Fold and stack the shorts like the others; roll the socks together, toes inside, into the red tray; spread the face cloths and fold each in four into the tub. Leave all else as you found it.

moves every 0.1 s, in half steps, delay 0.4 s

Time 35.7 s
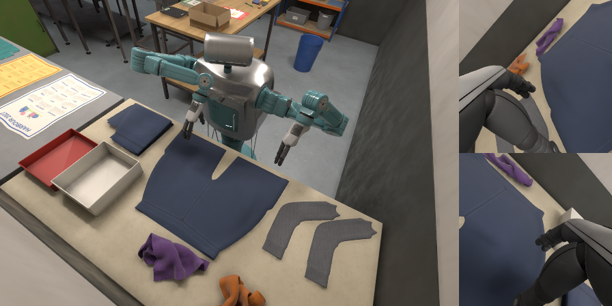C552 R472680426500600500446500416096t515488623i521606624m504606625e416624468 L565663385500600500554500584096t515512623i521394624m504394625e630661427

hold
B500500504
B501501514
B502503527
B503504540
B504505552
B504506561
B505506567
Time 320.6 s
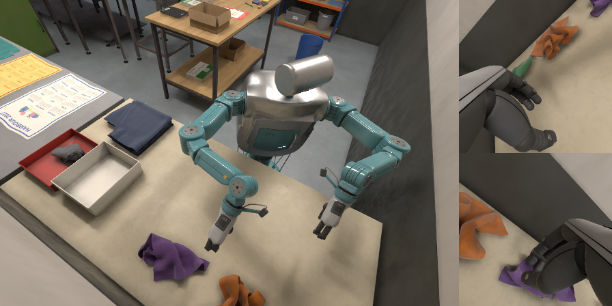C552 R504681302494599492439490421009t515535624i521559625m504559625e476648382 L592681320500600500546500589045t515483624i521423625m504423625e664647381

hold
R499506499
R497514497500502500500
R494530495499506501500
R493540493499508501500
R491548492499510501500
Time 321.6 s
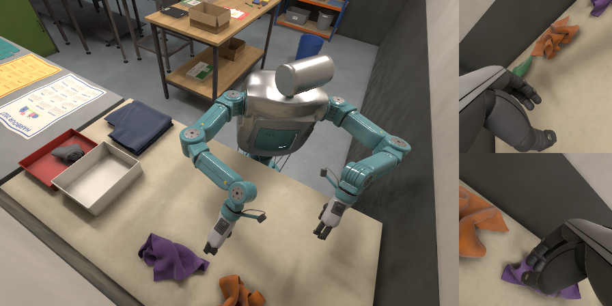C552 R502688301493599491436489424009t515535624i521559625m504559625e477651382 L593681320500600500546500589045t515483624i521423625m504423625e664647381

R491540492499512501500
R493536493499510501500e512510495
R493532493499510501500
R491528495499510501500
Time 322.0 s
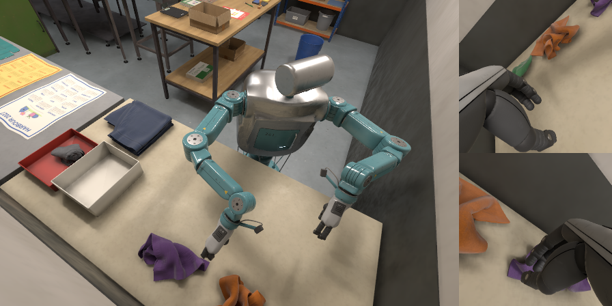C552 R501699299491599491429488430009t515535624i521559625m504559625e479656380 L593681320500600500546500589045t515483624i521423625m504423625e664647381

R493528496500508500500
R493526496500506500500
R491524495500506500500
R491520495500508500500
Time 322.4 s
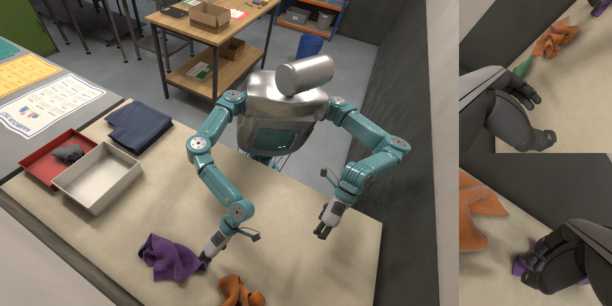C552 R499706297489599491424486436009t515535624i521559625m504559625e482659379 L593681320500600500546500589045t515483624i521423625m504423625e664647381

R490516494500508500500
R488510492
R487508491
R487506491
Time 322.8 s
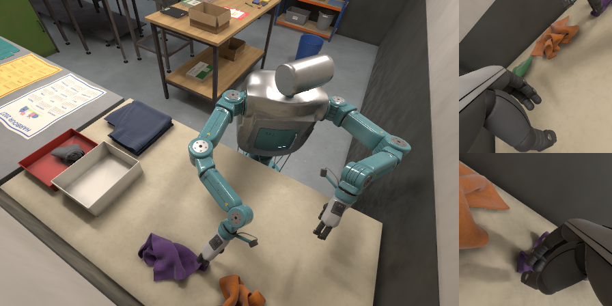C552 R497712296489599492421487441009t515535624i521559625m504559625e484662378 L593681320500600500546500589045t515483624i521423625m504423625e664647381

R487504491
R487502491
R490502491
R493500493
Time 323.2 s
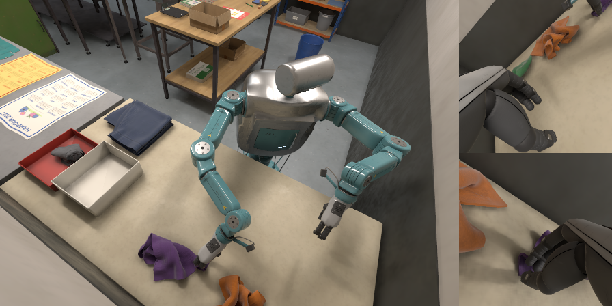C552 R494714295489599492419487442009t515535624i521559625m504559625e486663378 L593681320500600500546500589045t515483624i521423625m504423625e664647381

hold
R499500499
hold
hold
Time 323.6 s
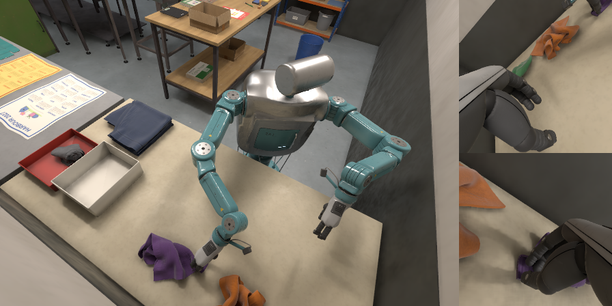C552 R492714293489599492419487442009t515535624i521559625m504559625e486664377 L593681320500600500546500589045t515483624i521423625m504423625e664647381

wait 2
R500502500
hold
R499504499
R499504499
R500504500
R499504499t500497500i500503500m500503500
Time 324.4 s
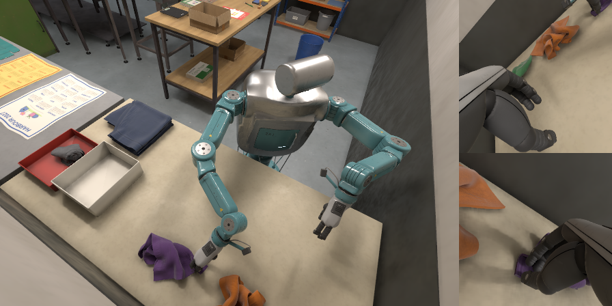C552 R491715292489599492419486442009t515535624i521559625m504559625e486664377 L593681320500600500546500589045t515483624i521423625m504423625e664647381

R497504497500502497500m500504500
R496504496501502496500t500494501i500505501m500507501
R494504495504500496500t500494501m500507501
R493502496504500496500t500491501i500505501m500509501
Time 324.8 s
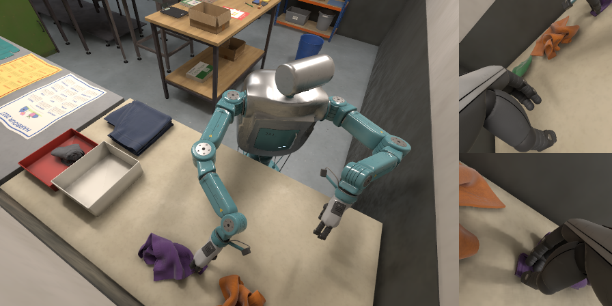C552 R491715292489599492419486442009t515535624i521559625m504559625e487664377 L593681320500600500546500589045t515483624i521423625m504423625e664647381

R493502496t501492500m500508500
R493504496501500499500t501491500i501504500m500508501
R496504496503500497500t500492499i501504499m500507500
R496504496t500492500i501506499m500507500
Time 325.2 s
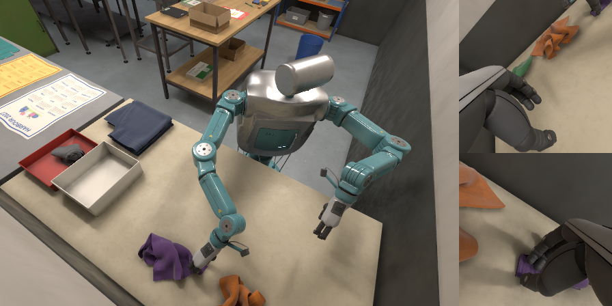C552 R491715292491599493419489443017t515531624i521564625m504563625e487664377 L593681320500600500546500589045t515483624i521423625m504423625e664647381

R496504496501500499500t500493500i500505499m500506500
R494502498501500499500t500492500i500507500m500507501
R494502498
R496502496i500501500
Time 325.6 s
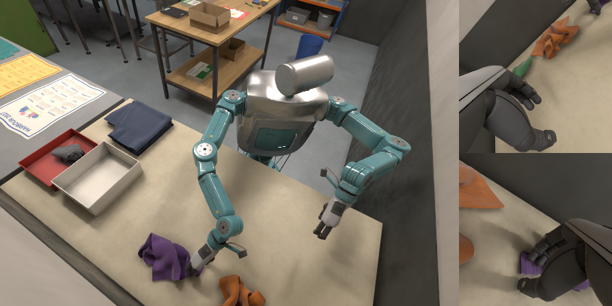C552 R489715291493600495418492443032t515523624i521569626m504571625e488664377 L593681320500600500546500589045t515483624i521423625m504423625e664647381

Rt500498500
Rt500500501i500498500m499501500
R500504500t500502501m499500501
Rt500503501m499499501
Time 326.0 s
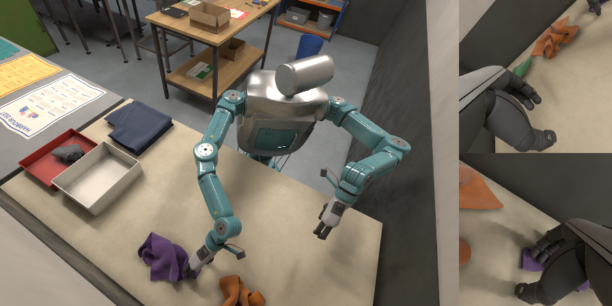C552 R488715290494600496418493443046t515516624i522576625m504578625e489664377 L593681320500600500546500589045t515483624i521423625m504423625e664647381

Rt501503500m500498500
Rt501504500m500497500
R497506500501500499500t501505499i500498500m501498499
R497508500504500496500t501509499i499495500m501497499
R497508500505500494500t500501500i500501501m500499500
R499506499i500503500
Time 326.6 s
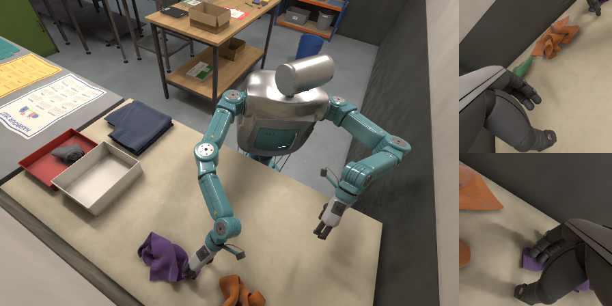C552 R488715290494600496418493443046t515515625i521575625m504578626e489664376 L593681320500600500546500589045t515483624i521423625m504423625e664647381

R500506500t499500500i500499500
R501508501500500500500t500501500i500501500m500498500
Rt500501500m500499500
R504508504t501508499i500495500m500497500
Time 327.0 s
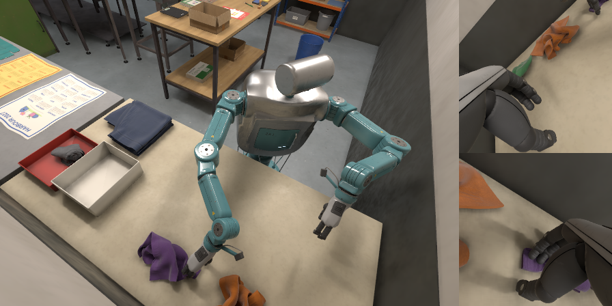C552 R488716290497600498418497442039t516521624i521573625m504576625e490664376 L593681320500600500546500589045t515483624i521423625m504423625e664647381

R504508504t500502500i500498500m500498500
R504508504t500503500i500496500m500495500
R504508504500500500500t499502500i500496500
R504508504m500496500
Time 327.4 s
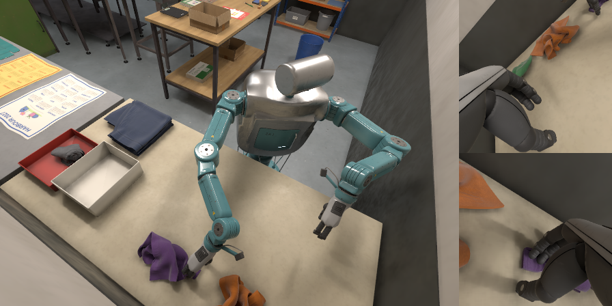C552 R489716290497600497418496442038t515521624i521573625m504576625e490664376 L593681320500600500546500589045t515483624i521423625m504423625e664647381

R504508504t500503500i500495500m500496500
R506508505t500503500m500496500
R506508505500500500500i500495500m500496501
R506508505t500503501i500496500m500496501
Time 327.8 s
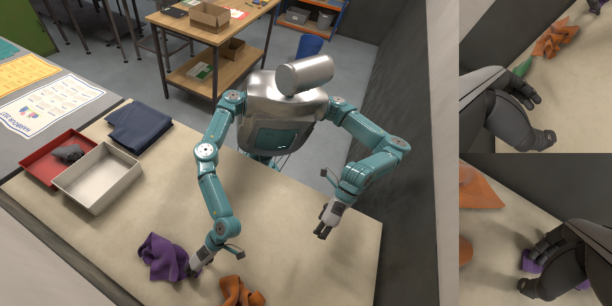C552 R489716291496600497418495442030t515525624i521569625m504572625e489664377 L593681320500600500546500589045t515483624i521423625m504423625e664647381

R506508505501500501500t500503500i500495500m500496500
R506508505501500501500t500504500m500495500
R504508504t500504500i500495500m500495500
R504508504499500501500t500504500m500495500
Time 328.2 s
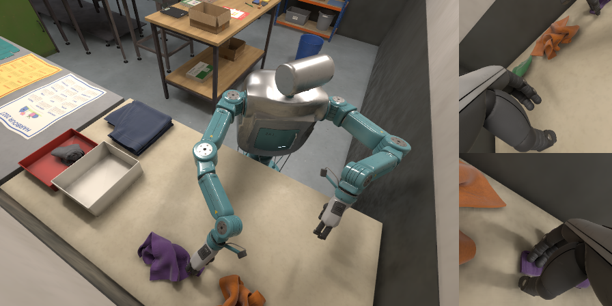C552 R490716291496600496418494442023t515528624i521565626m504568625e488664377 L593681320500600500546500589045t515483624i521423625m504423625e664647381

R506508505t500504500i500495500m500495500
R506510505500500503500t500504500m500495500
R503510505500500503500t500504500i500493499m500495500
R503510505499500501500t500504500i500493499m500495500
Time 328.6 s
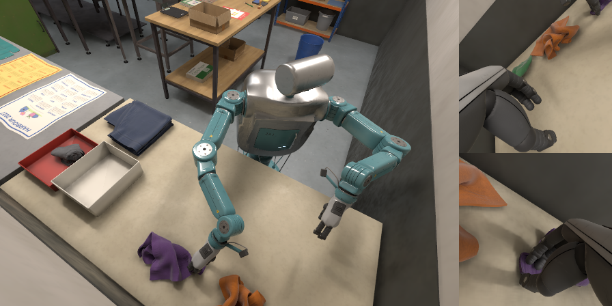C552 R491715292494600496419493442016t515532624i521561626m504564625e488664377 L593681320500600500546500589045t515483624i521423625m504423625e664647381

Rt500504500i500493499m500495500
Rt500505500i500494500m500495500
Rt500506500i500493499m500495500
Rt500506500m500494500
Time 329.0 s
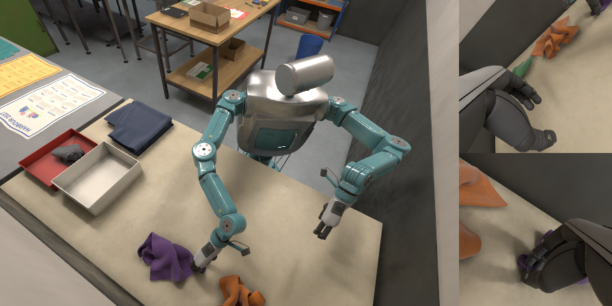C552 R492716292492600494419490442006t515536624i521556626m504559625e487664377 L593681320500600500546500589045t515483624i521423625m504423625e664647381

R500510500t500503499i499497499m500494500
Rt501512496i498490497m501496498
R501510501t503528488i497480491m501491495
Rt505542478i497472485m501488492
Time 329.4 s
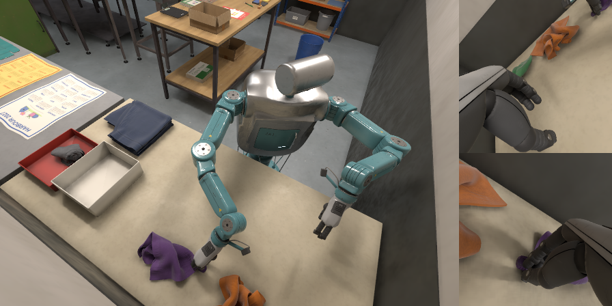C552 R492715293492599493419490443001t515538626i522553627m504554626e486664378 L593681320500600500546500589045t515483624i521423625m504423625e664647381

Rt506545475i496469483m501487492
Rt506544475
R500508500501500501500m503489494
hold
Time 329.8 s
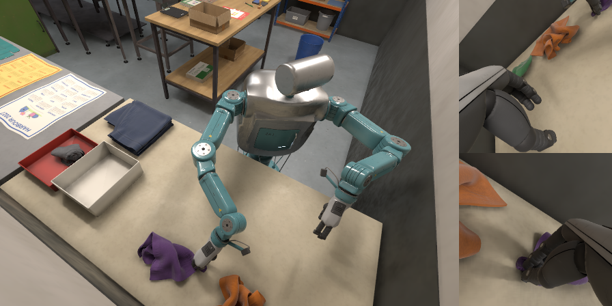C552 R492715293492599494419490443000t515538625i522552626m504551625e487664377 L593681320500600500546500589045t515483624i521423625m504423625e664647381

hold
hold
R501506501499498501500
R503502503497498503500
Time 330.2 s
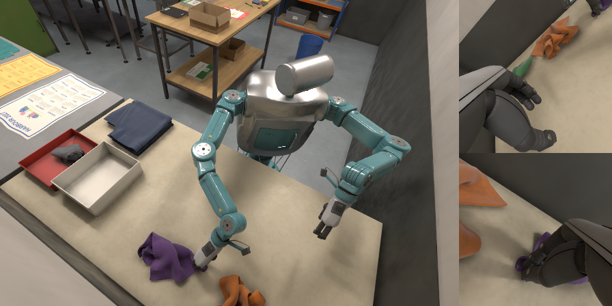C552 R492715293492599494419490443000t515539625i522551626m504550624e487664377 L593681320500600500546500589045t515483624i521423625m504423625e664647381

R506494508498496506500
R509486516495492509500
R514480526495486509500t506535478i496475485
R518478537493482507500
R520478544495480506500t507534479i496477486
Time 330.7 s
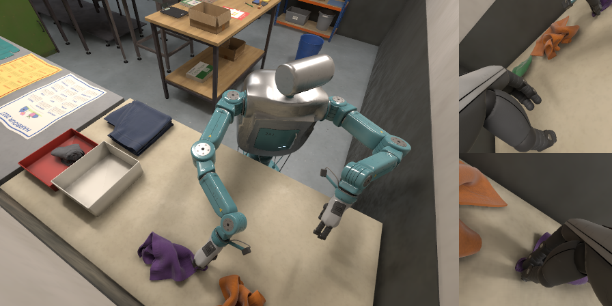C552 R492715293491599493419488442000t516538625i522551626m504549624e486665378 L593681320500600500546500589045t515483624i521423625m504423625e664647381

R521482548497480503500m501490494
R523484552497482503500
R523488555497484503500t503504499i499500499m500500501
R522492557499482501500t503502500i499501500e462492525
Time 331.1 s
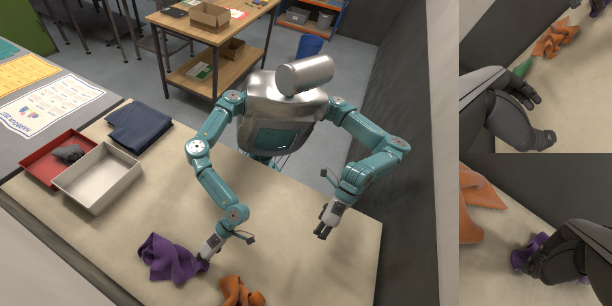C552 R495712298486598488426481436000t513548622i521545624m504548623e479663381 L593681320500600500546500589045t515483624i521423625m504423625e664647381

R520496558499480501500t502501500i500501500m501501501e463490526
R518498561499474501500t504517492i499489495m501495498
R515498564500470500500t503513493i500491496m500496498
R512502564503470500500t502508495i499495498m500498499
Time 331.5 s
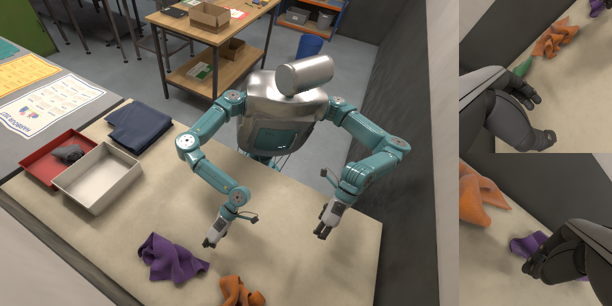C552 R500708309485597482436477427000t513549622i521546624m503548623e470663386 L593681320500600500546500589045t515483624i521423625m504423625e664647381

R509502562503472500500t500500499i498501501m499500500
R508502563500472500500t499495501i499504502m500502501
R505500566500474500500t499496501
R504500565503474500500t499496501e463492550
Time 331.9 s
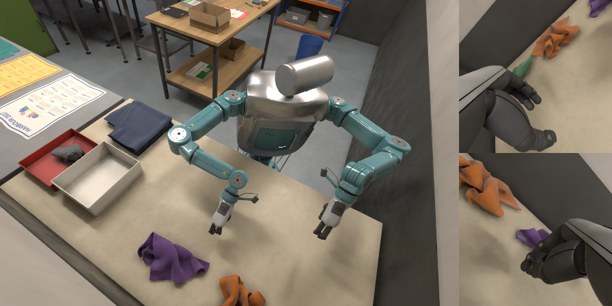C552 R504707324488597478453475415000t514550622i525545624m503550625e458662396 L593681320500600500546500589045t515483624i521423625m504423625e664647381

R504500562503476500500e466490550
R503500556500478500500t499497500i501502500e470494549
R503500551500482500500m499501501
R501500535501488499500t499497500
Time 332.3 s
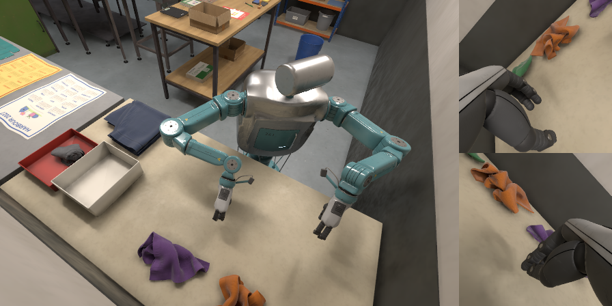C552 R506707337492597476471475407000t513548621i523549625m503550625e450661406 L592681320500600500546500589045t515483624i521423625m504423625e664647381

R500502521501492499500t499497500m499502501
R502502510t499497500i502504501
Rt499497500i502505501
hold
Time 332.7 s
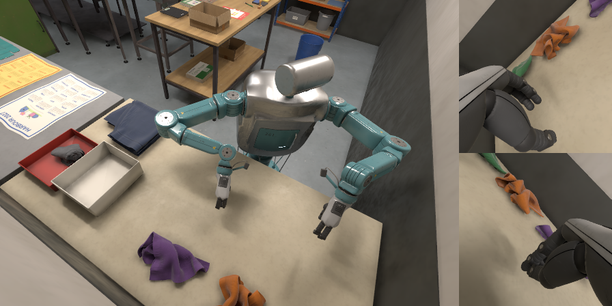C552 R507707349496597476486475404000t513547621i523547625m503550625e445660415 L593681320500600500546500589045t515483624i521423625m504423625e664647381

hold
R500498494500502500500
R499496489499504501500
R502494480499508501500t500496501i503508502m500501500
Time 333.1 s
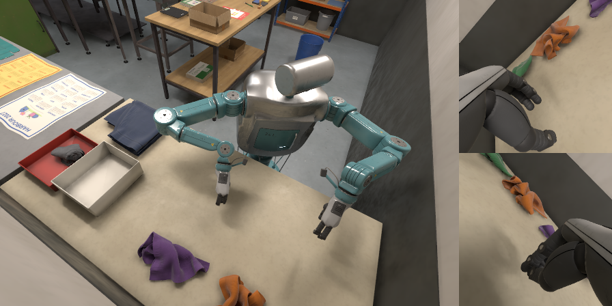C552 R507707351497597476488476404000t512546620i523546624m502552626e444660417 L593681320500600500546500589045t515483624i521423625m504423625e664647381

R502490470496512502500t500492501i503510503m500503500
R503488463496516502500t500486502i502516504m499509501
R502488459496518502500t501492502i501511502m501505500
R500490457495518503500t501491502i500513502m501508500
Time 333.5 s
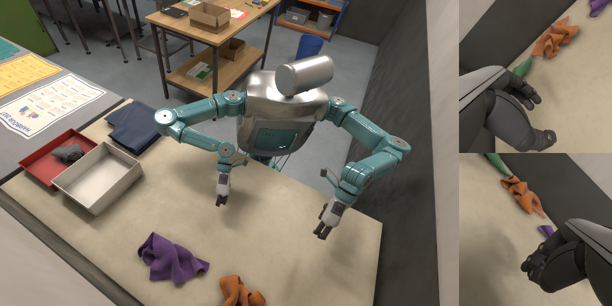C552 R507707349496597476486475404000t511545620i523546624m502553626e445660415 L593681320500600500546500589045t515483624i521423625m504423625e664647381

R500490457493518502500t502498501i500505499m501502499
R500490457493518502500t502494501i499510499m501506500e528498463
R497492458493518502500t502500501i499504499m501500500e524494467
R495492458495518503500t501495501i499507499m501505500
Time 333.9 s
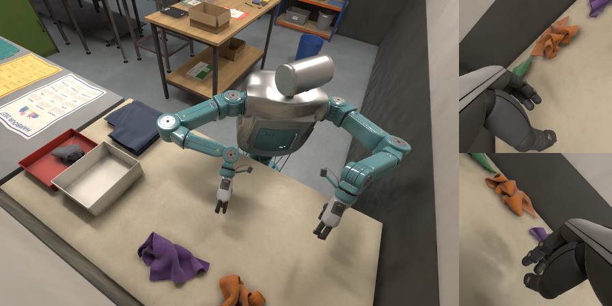C552 R507704341492596474475473407009t511534622i525557627m502559626e449661408 L593681320500600500546500589045t515483624i521423625m504423625e664647381

R495494458495518503500t501498500i498501499m501502499
R493496459493516502500t501493500i498506499m500508500
R490498459494516500500t501499500i499501499m500502500
R486498458496518502500t501495501i499505500m500506500
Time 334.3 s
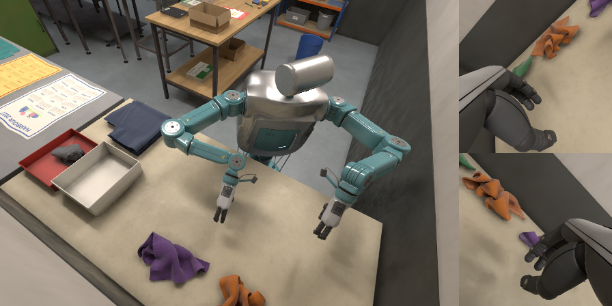C552 R507702332487595471464468413019t514530624i524565627m503563626e455660400 L593681320500600500546500589045t515483624i521423625m504423625e664647381

R486498458495518503500t501494501i499506500m500506500
R485500457493516505500i499506500
R482502454496516504500t500496500e524498479
R479504455496514504500e522496482
